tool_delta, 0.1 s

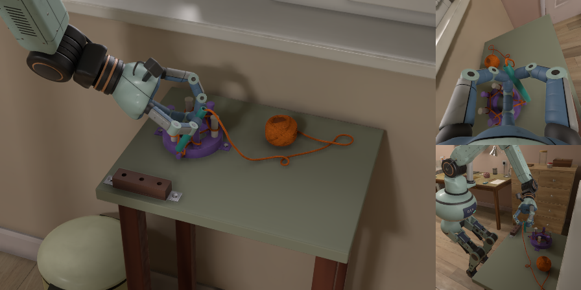R -22 669 923, 89 46 -4, -42 78 -47, 7, tips 0 -7 132, 17 10 132, -6 3 132. Base. Camera 777, 0 62 79, 100 -1 0

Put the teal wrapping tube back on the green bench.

R512506520483494504493t500506496i490495495m509496493
